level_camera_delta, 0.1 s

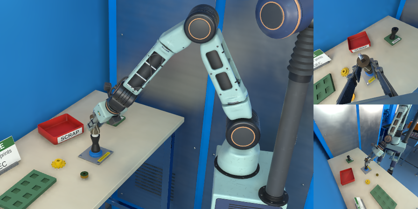R -196 872 1384, -43 75 51, 77 0 64, 31. Base. Camera 1865, 2 49 87, 100 -4 0

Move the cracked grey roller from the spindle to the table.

R500489500500500500490 B500500500
